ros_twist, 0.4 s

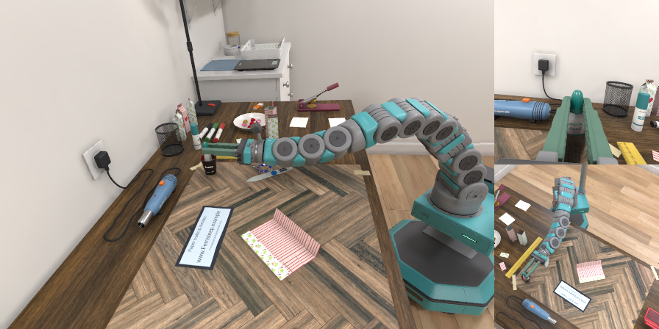R 842 -415 855, 71 -70 6, -70 -71 0, 18. Camera 1152 316 1288, -44 -72 -54, -82 57 -9

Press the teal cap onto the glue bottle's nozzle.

twist: {linear: {x: -0.002, y: -0.004, z: -0.003}, angular: {x: 0.00, y: 0.00, z: 0.00}}
gripper: {position: 0.000}
